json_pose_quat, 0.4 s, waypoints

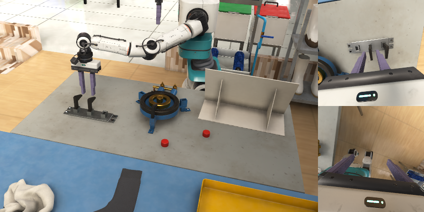R 265 -150 1091, 0 0 -100, 0 -100 0, 128. L 572 515 932, 1 4 -100, 98 -19 0, 39. Base. Camera 197 1797 1722, 2 -83 -55, -100 -4 3
{"right": {"position": [0.265, -0.150, 1.091], "rotation": [0.000, -1.000, 0.000, 0.000], "gripper": 0.128}, "left": {"position": [0.572, 0.515, 0.932], "rotation": [0.013, -0.770, -0.637, -0.015], "gripper": 0.039}, "base": [0.000, 0.000, 0.000]}

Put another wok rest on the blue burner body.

{"left": {"position": [0.568, 0.514, 0.876], "rotation": [0.012, -0.776, -0.631, -0.015]}}
